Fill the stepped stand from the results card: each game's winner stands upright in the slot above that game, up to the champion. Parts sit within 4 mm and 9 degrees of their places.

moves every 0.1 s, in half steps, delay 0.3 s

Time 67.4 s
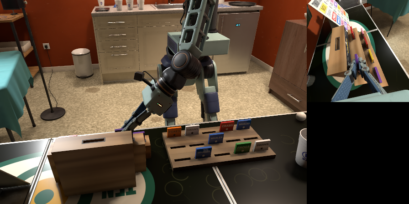C530 R475609393433574489485501599008e546497460

hold
R500502500499500499510
R500502500500500500507
R500500500
hold
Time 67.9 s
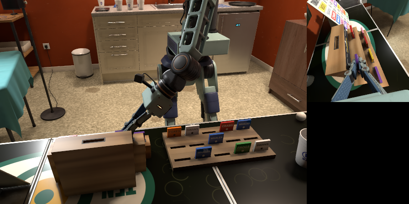C530 R475610393433574489485501599008e546497460

hold
hold
R500482500
R500460503e503474514
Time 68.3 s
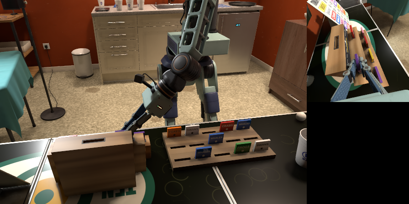C530 R475610393433574489485501599015e546497460

R503438503e503460523
R510430504e504452527
R528436512e514450528
R551456523500502500515e529456527
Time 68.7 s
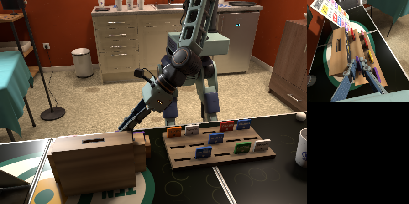C530 R476602394433574488485501599015e547492463

R576480532e546466525
R590500538
R597516542
R596524544
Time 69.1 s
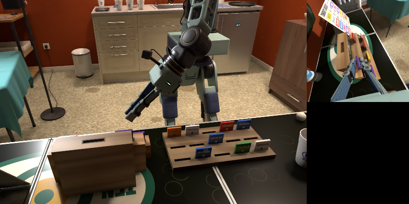C530 R486592398434574488485502599026e553482469

R597528542501500501500
R597532542
R597532542
R596532544
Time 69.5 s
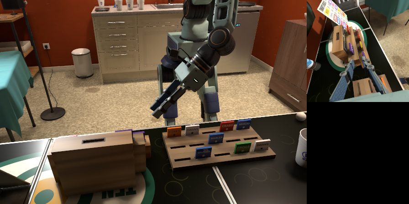C530 R507596407433573488485502599030e566479473

R596532541
R596532541501502501500
R597532542
R594530542
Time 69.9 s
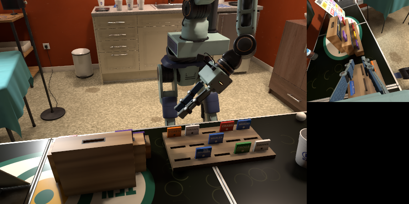C530 R528603417433573488485502599030e577481475

R597532542
R596532541500500500500
R596532541
R594534542e555528516
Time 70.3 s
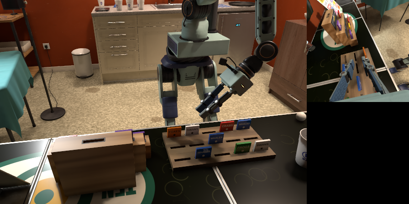C530 R549610426432573489485501599030e589484478

R587534538
R576534532
R553530523
R532524513500500500500
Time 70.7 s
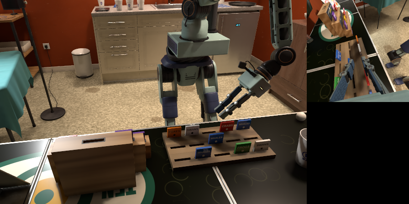C530 R569617434432572489485501599030e600490481

R514514506
hold
hold
hold
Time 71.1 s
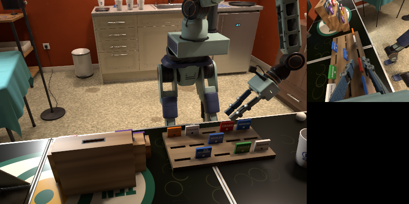C530 R577622438432572489485501599030e605495482

hold
R492520500
R486538500
R486548500
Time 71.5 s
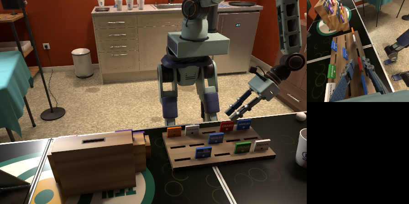C530 R577622438432572489485501599030e605494482

R493546499
R496534499
R499520499500500500500
R500510500
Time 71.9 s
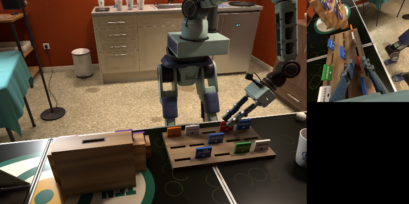C530 R575632438432572489485501599030e607502479

hold
hold
R500500500500500500470
hold
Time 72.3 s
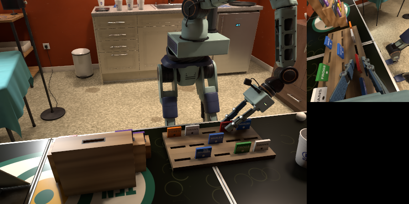C530 R575635438432572489485501599030e607504478

hold
hold
hold
hold
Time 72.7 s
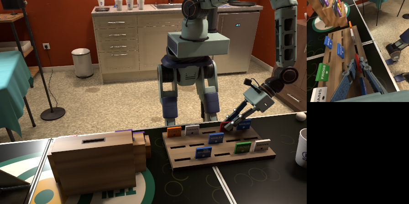C530 R575635438432572489485501599008e607504478

hold
hold
R500482500
R497464500
R485454493
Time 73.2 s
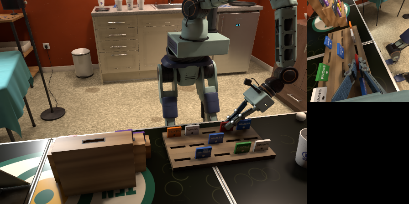C530 R575635438432572489485501599008e607504478

R469454483
R447456471
R427456462
R417458458
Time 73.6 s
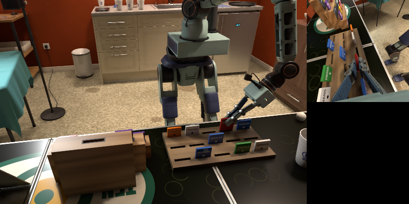C530 R572627437432572489485501599008e604497479

R414460455
R414462455
R411462455
R413464454
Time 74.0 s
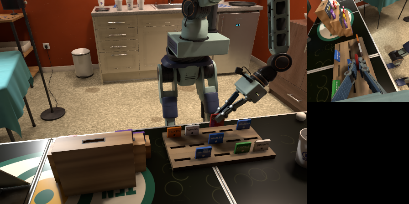C530 R557618428432572489485501599008e593490477

R414464452
R411462455
R414462455
R413462454
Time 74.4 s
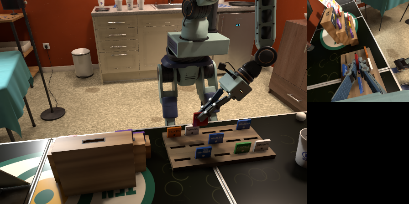C530 R538610418432572489486501599008e582485473

R411464452
R411464452
R414464455
R414462455
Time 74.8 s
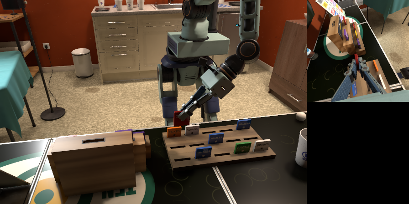C530 R518602408432572490486501599008e571483471

R413462454
R411462452
R411464455
R413466454
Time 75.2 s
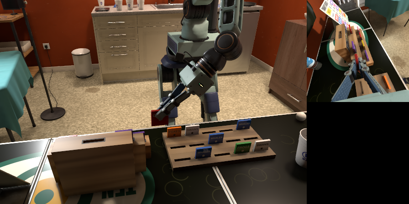C530 R500594398432572490486501599008e559483468

R411466452
R409466452
R410474454e448536484
R418486457e455544483
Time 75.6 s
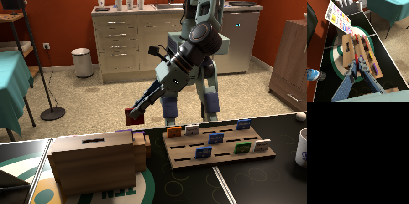C530 R480586388432572490486501599008e546487465

R431500461
R451520473
R470532484
R489528491
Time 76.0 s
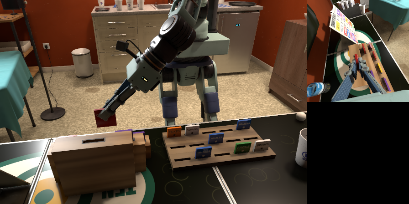C530 R462581379432572490486501599008e535497462

R497514497
hold
hold
R501500499
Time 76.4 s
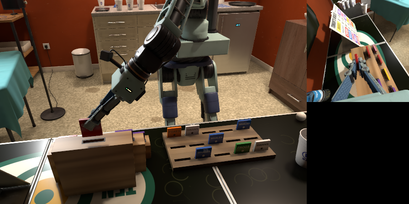C530 R456587376431572489485501599008e532503460

hold
hold
R500504500
R500510500501498499500
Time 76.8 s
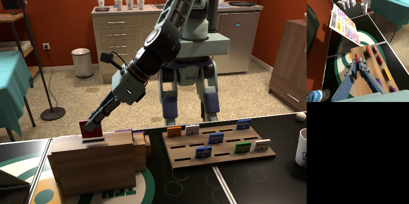C530 R456587376431572489485501599008e532503460

R501512499
R500512500
R500512500
R500512500
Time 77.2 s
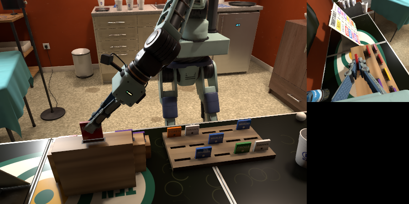C530 R456589376432572489484501599008e532504459

R500510500
R500512500
R500512500
R500512500
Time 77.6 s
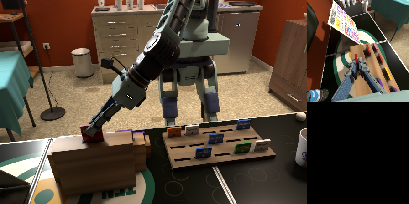C530 R456591376432572489484501599008e532505459

R500510500
R500510500
R500510500
hold
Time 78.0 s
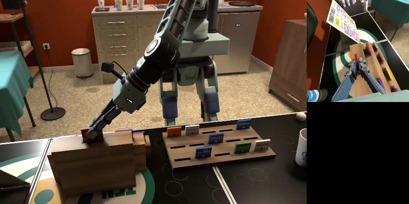C530 R456594375432572489484501599008e532506458

hold
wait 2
R500502500500500500510
R500502500500500500507
hold
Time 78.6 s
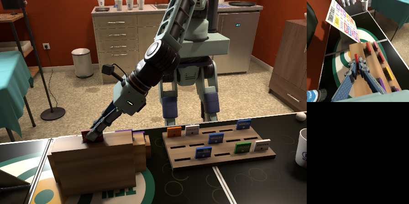C530 R456595375432572489484501599008e532507458

hold
hold
hold
R500482500
R501462501
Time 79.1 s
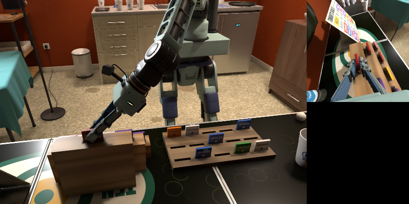C530 R456595375432572489484501599015e532507458

R501436504
R506422511
R518418527
R532426547500500500540
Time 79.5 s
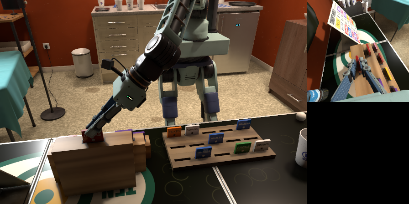C530 R456588376432572489484501599015e532502460

R540440558500500500540
R545456563500502500540e542426546
R538476553501502499540e536450534
R529488536501502499540e524468524
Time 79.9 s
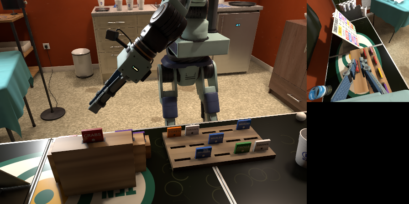C530 R462572385432572487483502599024e537485469

R514496520503502500530
R504500507
hold
hold
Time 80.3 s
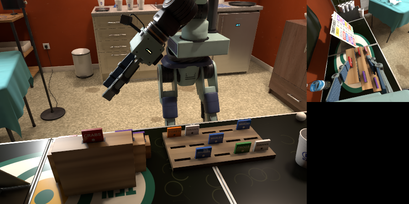C530 R469568393432572488484501599079e543476474

hold
hold
hold
hold
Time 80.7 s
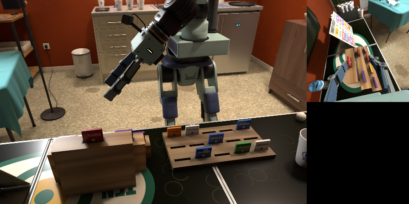C530 R469568393432572489485501599080e542477474

hold
hold
hold
hold
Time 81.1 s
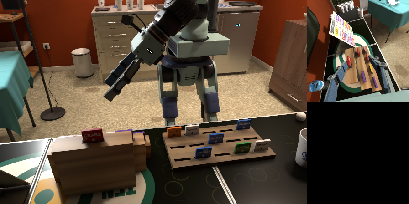C530 R469568393432572489485501599080e542477474

hold
hold
hold
hold
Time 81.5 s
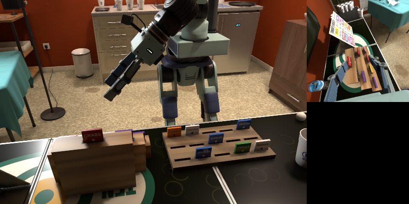C530 R469568393432572489485501599080e542477474

done
